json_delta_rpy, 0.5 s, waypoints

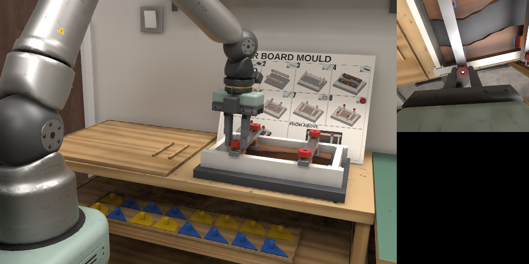R 456 -227 98, 0 0 -100, -16 -99 0, 28. Base. Camera -430 -472 375, 90 35 -27, 36 -93 2

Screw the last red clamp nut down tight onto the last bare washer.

{"arm": {"position": {"x": 0.0, "y": 0.1, "z": -0.9}, "rotation": {"roll": 0.0, "pitch": 0.0, "yaw": 11.8}, "grip": 0.39}, "base": {"forward": 0.0, "left": -0.2, "turn_left": 0.0}}
